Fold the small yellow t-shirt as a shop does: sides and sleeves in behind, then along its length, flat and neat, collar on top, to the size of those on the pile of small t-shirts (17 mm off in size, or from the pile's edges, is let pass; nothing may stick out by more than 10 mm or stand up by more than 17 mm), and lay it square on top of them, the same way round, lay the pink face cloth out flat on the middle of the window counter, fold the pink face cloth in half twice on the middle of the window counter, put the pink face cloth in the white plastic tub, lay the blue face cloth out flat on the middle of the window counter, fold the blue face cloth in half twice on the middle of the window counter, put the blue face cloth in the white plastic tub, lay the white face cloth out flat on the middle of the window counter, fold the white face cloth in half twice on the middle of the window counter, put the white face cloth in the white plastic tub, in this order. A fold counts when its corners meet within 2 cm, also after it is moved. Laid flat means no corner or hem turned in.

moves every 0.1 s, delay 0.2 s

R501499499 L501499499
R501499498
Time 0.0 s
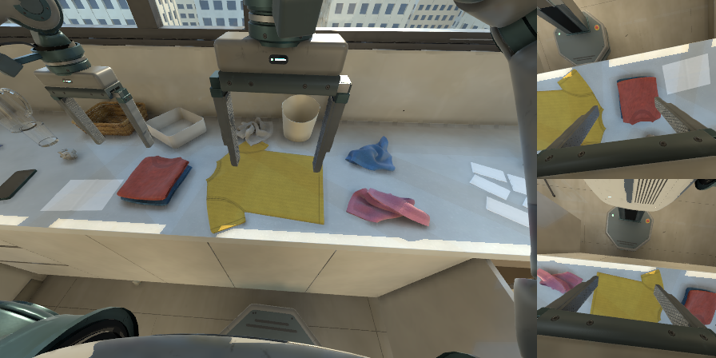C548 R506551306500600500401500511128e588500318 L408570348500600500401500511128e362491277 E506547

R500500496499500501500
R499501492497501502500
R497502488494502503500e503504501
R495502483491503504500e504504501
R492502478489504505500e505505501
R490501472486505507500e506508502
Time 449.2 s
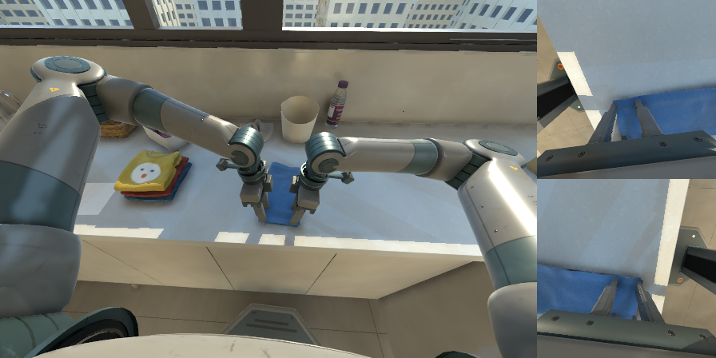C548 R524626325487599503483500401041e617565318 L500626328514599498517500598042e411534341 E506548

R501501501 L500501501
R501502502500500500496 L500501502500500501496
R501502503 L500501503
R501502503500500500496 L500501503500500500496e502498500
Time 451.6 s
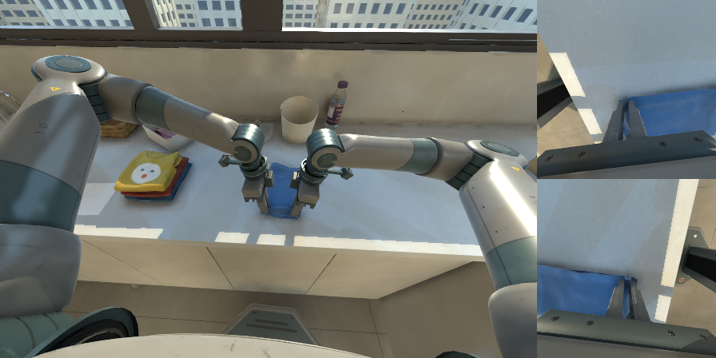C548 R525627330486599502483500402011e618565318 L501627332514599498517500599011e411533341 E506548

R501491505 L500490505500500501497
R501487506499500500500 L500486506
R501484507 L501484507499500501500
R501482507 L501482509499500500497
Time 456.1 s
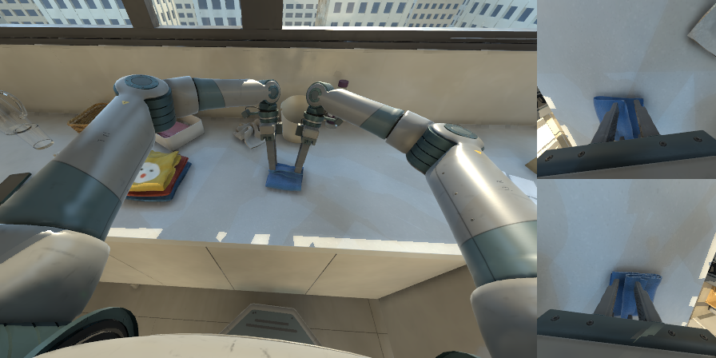C548 R532622374482595475484472405035e600561326 L509622379509595471517527595036e436543346 E506548

R503500521509500498500e495495502 L503500520509500498500
R503499520509500499500e498495501 L503500520509500498500
R503499517509500499500 L503500517509500498500
R503499513509500499500 L502499513509500499500
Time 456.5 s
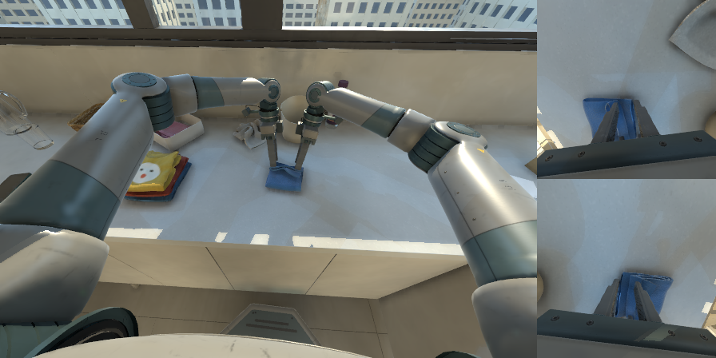C548 R533622381484598485483483403035e600560326 L510622385511598481517517597036e436542346 E506548

R502495508508500499500 L501495508507500499500e498494499
R501491504506500499500 L501491504506500499500
R500483501505500499500 L500483502505500499500
R499476500504500499500 L500476501504500499500
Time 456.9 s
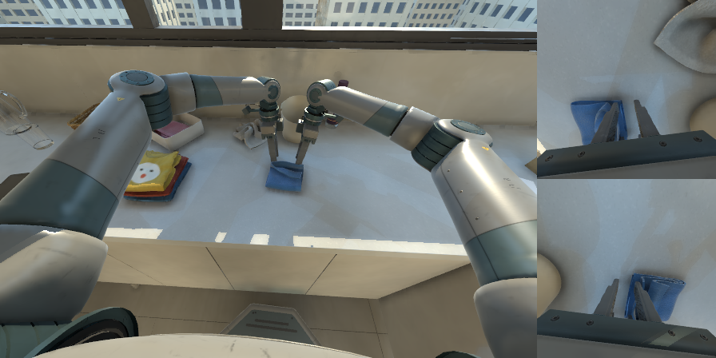C548 R534622386485599495483493402035e602558326 L511622390512599490517508598036e435541346 E506548

R500469500504500499500 L499469500504500499500
R500467500 L500467499504500499500
R500476499502500500500 L500475499
hold
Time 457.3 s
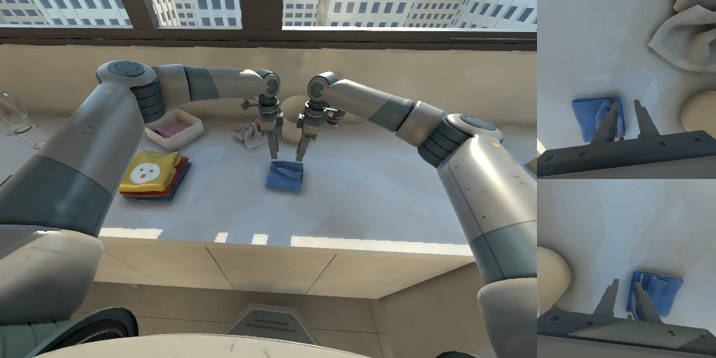C548 R534615387486599500483498401035e603554325 L511616391514599495517502598036e432536345 E506548

L500496499
hold
hold
hold
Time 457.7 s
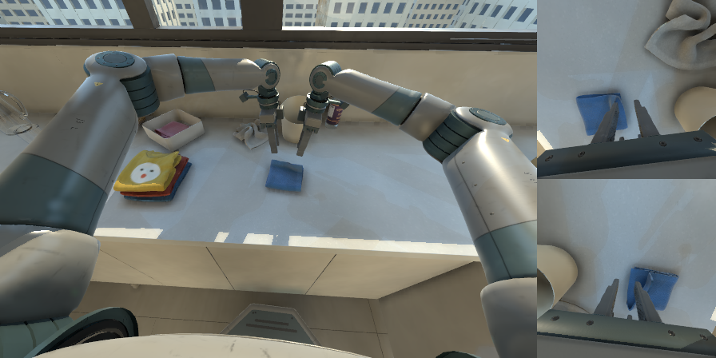C548 R534609387486599502483500401035e604551326 L511610391514599498517500598036e431533345 E506548

hold
hold
R500499499 L499498499
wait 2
L500498498
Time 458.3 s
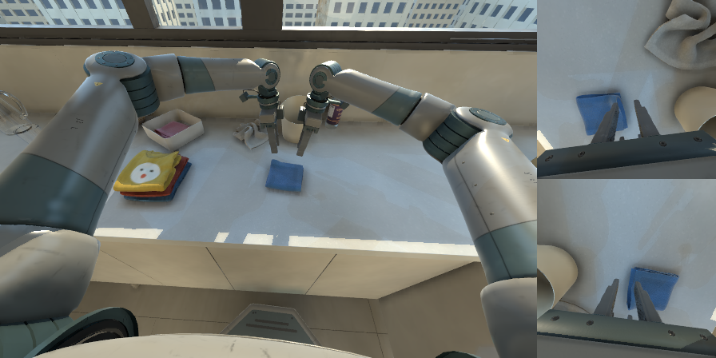C548 R534610387486599502483500401035e604551325 L511609391514599498517500598036e431532344 E506548

hold
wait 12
R507496496500502499500 L500499497500500501500
R516493493500503497500 L501500494e505497500
R524490489500504496500 L503500492500500502500e507497500
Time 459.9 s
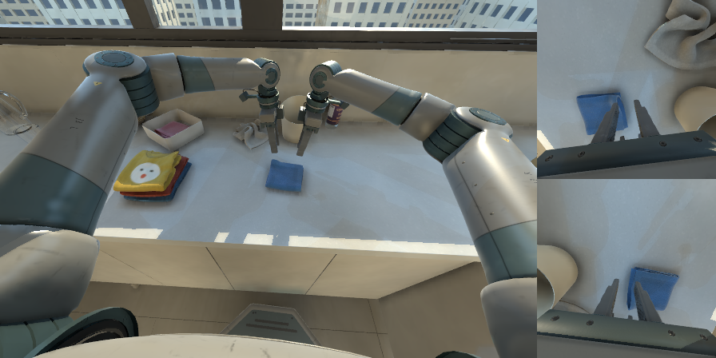C548 R534609387486599502483500401035e604551325 L511609391514599498517500598036e431532344 E506548

R528489485499505495500 L504500490501500503503
R533487483499505495500 L505501489
R535486481498506494500e521487489 L505503487501500503500
R539485478498506494500 L505504486500500503500
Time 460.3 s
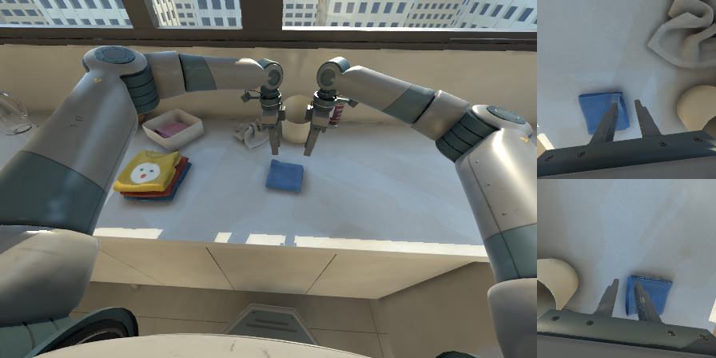C548 R542607383491600502478500402035e608550323 L512610389512599498517500598039e432531344 E506548

R541484475498507494500 L506505485500500504500
R544482471498508495500 L508506483501500504500
R546481467499510496500 L511508480501500504500
R548480463499511498500 L513510477501500503500
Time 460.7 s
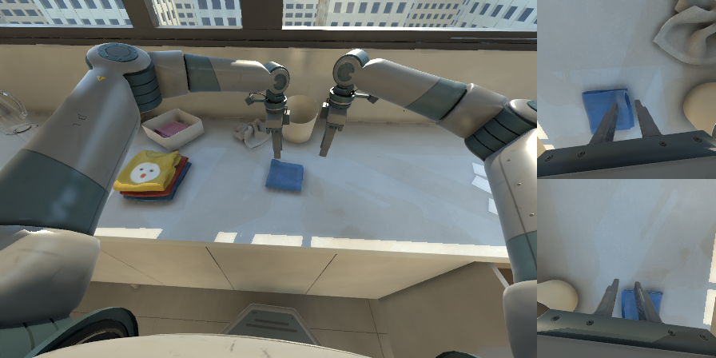C548 R555602376498600501471500404035e617545318 L514611384508600498517500598039e434530344 E506548

R548480459499511499500 L514512475500500503500e518501502
R546482458499511500500 L513514477500500504500
R542483460499511500500 L511515481501500504500
R536487464499510500500 L507515487
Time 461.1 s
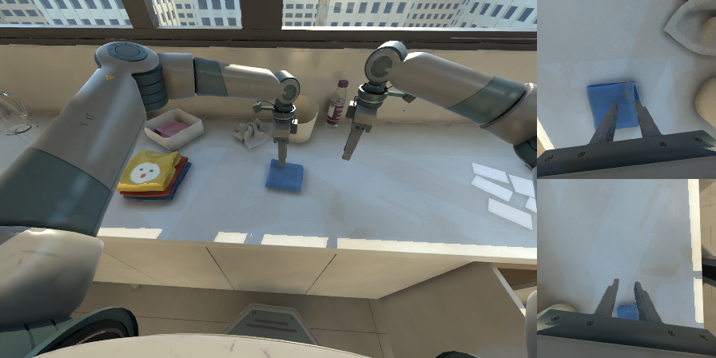C548 R571595364500600501459500409035e631542308 L518615377504600499517500598039e438529345 E506548

R529491468499509500500e526496471 L503513493
R523494473499507499500 L500511498500500501500
R518495476500506499500 L498510499
R515497480500505500500 L498509499
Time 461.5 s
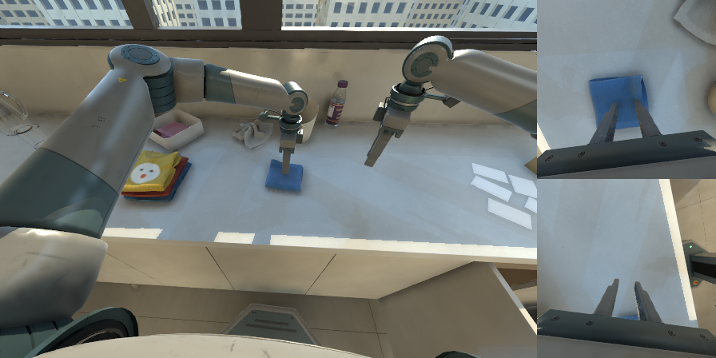C548 R583592352500600501449500414035e643541296 L520620373501600500517500598039e442530345 E506548

R513497482500505500500 L499508499
R510498485499505500500 L499507499
R506498488 L499506499
R503498492
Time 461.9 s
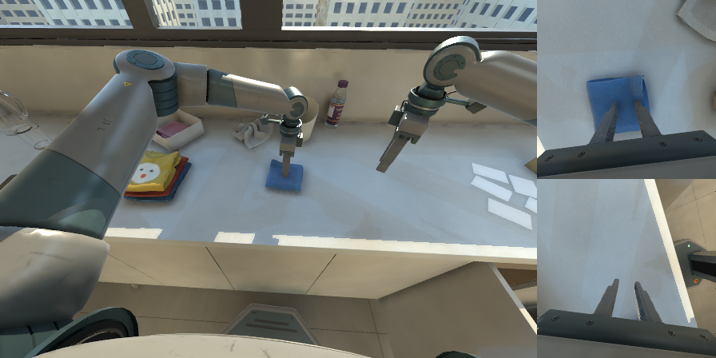C548 R589591346500600501444500417035e649540289 L520623374500600500517500598039e443532345 E506548

R501499496500501500500
hold
R499499499
hold
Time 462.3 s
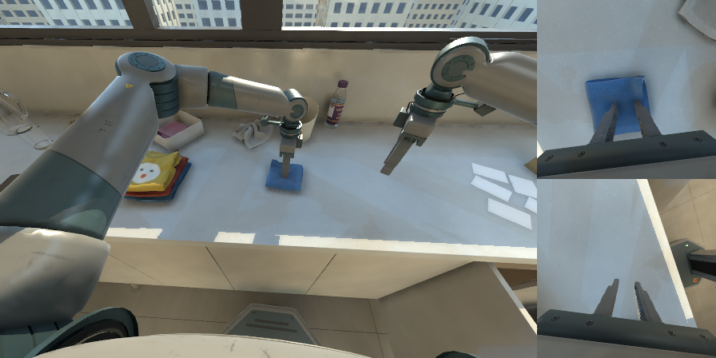C548 R591591343500600500442500419035e651541286 L520624374500600500517500598039e443533346 E506548

hold
hold
hold
R498499500
R497499500
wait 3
L496501494
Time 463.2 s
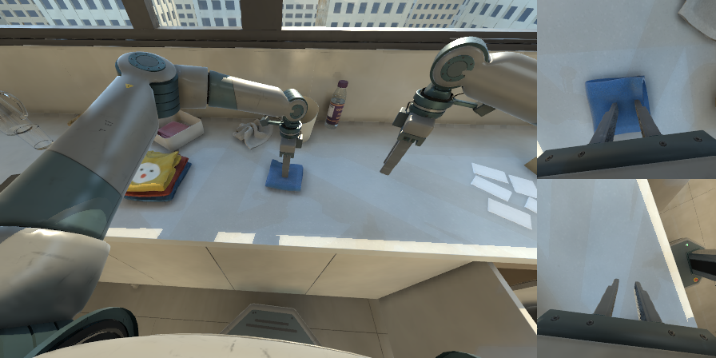C548 R590591343500600500441500419035e651541287 L520624374500600500517500598039e443533346 E506548

L494501489500499500500
L491501484
L490501481e490496499
L488501479499499500500e489496499
